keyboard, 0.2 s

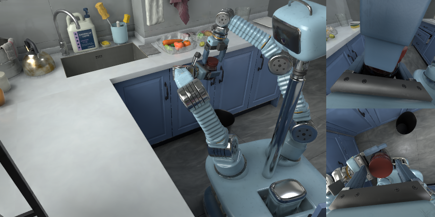R 223 558 1147, -17 98 11, 93 12 34, 82. L 233 623 1167, 82 22 53, 49 19 -85, 73. Camera 695, -3 60 80, 100 5 0

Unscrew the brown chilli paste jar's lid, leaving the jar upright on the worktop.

R> d1 r8 s1 L> x10
